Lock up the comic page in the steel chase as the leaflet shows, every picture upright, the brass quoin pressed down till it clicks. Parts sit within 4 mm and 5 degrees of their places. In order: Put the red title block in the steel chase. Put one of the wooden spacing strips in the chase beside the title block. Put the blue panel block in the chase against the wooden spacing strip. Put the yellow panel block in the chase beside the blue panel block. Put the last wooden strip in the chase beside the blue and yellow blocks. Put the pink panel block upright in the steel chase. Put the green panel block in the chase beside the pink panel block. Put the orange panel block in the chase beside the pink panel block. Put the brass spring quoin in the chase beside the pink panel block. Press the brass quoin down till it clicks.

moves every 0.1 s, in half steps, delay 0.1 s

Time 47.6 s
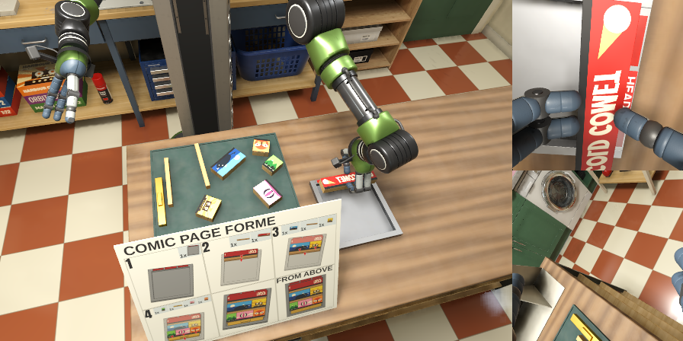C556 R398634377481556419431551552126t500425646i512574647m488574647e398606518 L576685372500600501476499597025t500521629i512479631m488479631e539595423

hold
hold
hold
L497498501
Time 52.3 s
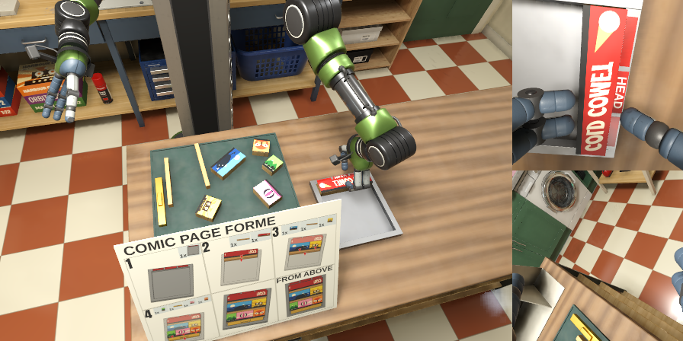C556 R398634377481556419431551552126t500425646i512574647m488574647e398606518 L575685374500600501475499597035t500526630i512475631m488475631e538597425

L467488503474494484500t500491500i500508500m500508500
L436480508460488478500t500497499i500503499m500503499
L415470509451482477500t500497500i500503500m500503500
L390464507452474487500t500499499i500501499m500501499
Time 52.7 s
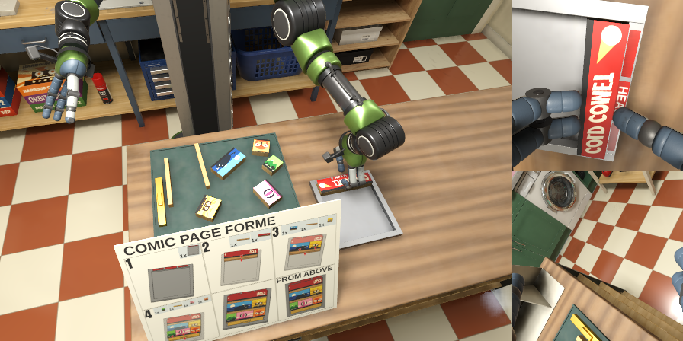C556 R398634377481556419431551552126t500425646i512574647m488574647e398606518 L571684373507599488473513595023t500520630i512480631m488480631e529606436

L373460504455466501500t500494498i500504499m500504499
L361464501461460514500t500496500i500505500m500505500
L356472501463456522500t500498499i500502499m500502499
L354480501465456530500t500501501i500500501m500500501
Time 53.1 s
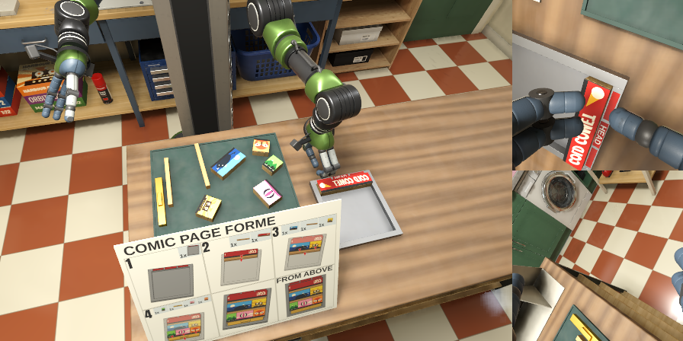C556 R398634378481556419431551552126t500425646i512574647m488574647e398607518 L550677374515592465457539581017t500517628i512483630m488483630e515615458

L354486501465454537500t500499500i500501500m500501500
L352490500472454546500t500495498i500504499m500504499
L352494500478454550500t500500501i500501500m500501500
L353496499488454554500t500497499i500503499m500503499
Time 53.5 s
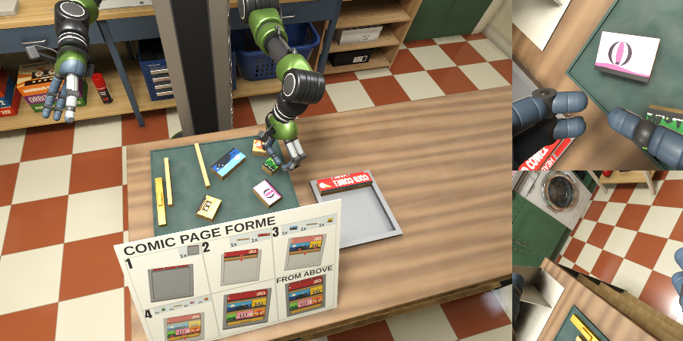C556 R398634377481556419431551552126t500425646i512574647m488574647e398607518 L528674373511587452433542561015t500516629i512484630m488484630e508617474

L353500499497454555500t500501502i500500501m500500501
L352502496508452552500t500501501
L352502496516452550500
L351502495526454542500
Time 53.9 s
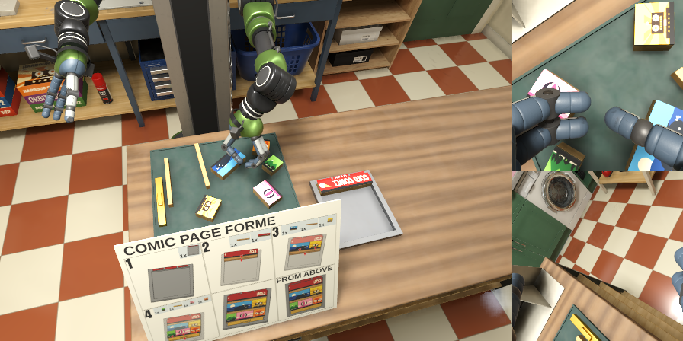C556 R398634378481556419431551552126t500425646i512574647m488574647e398607518 L502674373499585448409521536011t500514629i512486630m488486630e507616481

L351504495533454534500
L350506492541454525500
L350508492545456514500
L357514492548460502500
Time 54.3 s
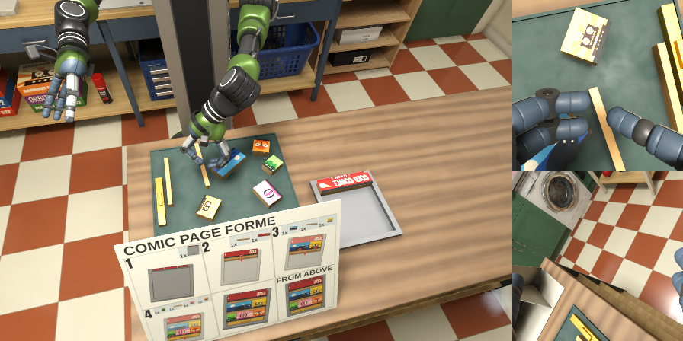C556 R398634378481556419431551552126t500425646i512574647m488574647e398607518 L474674373492593464400494506013t500516629i512486631m488486631e508617477

L369518492549466493500
L403524494543474487500
L442530495534480486500
L477526500522486490500
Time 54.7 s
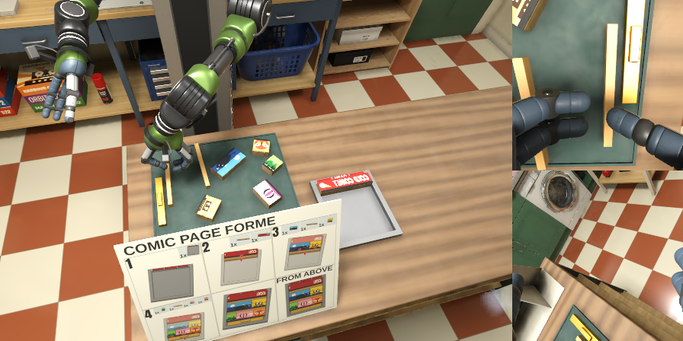C556 R398634377481556419431551552126t500425646i512574647m488574647e398607518 L451678372500600491402498483013t500516629i512486631m488486631e502615459

L493514503
hold
L501498503500500500500
hold
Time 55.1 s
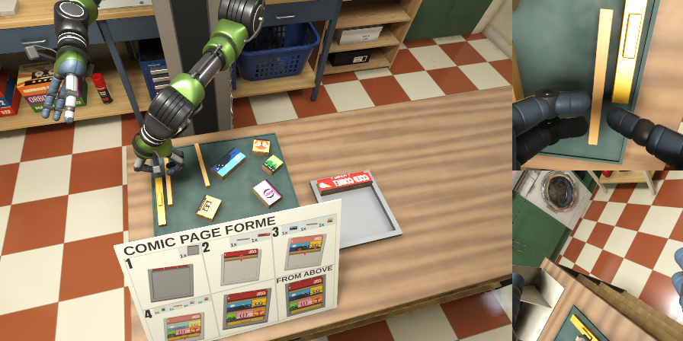C556 R398634377481556419431551552126t500425646i512574647m488574647e398606518 L448681372505600501403505477013t500516629i512486631m488486631e498614453

hold
L502506501
L502518501
L503528502
